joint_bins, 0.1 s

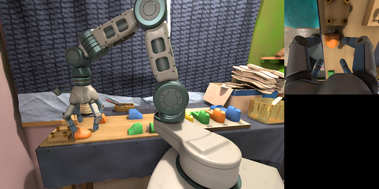R joints 31 -53 8 116 1 57 116, 507 38 73, -1 -1 -100, -7 -100 1, 91, tips 0 -55 157, 55 0 158, 0 55 157, -55 0 158. Torso joints 446. Base. Camera 55 339 324, 51 -82 -25, -85 -53 1

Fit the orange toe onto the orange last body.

128 128 128 128 128 127 128 145 128 128 128 128 128 128 128 128 128 128 128 128 128 128 128 128
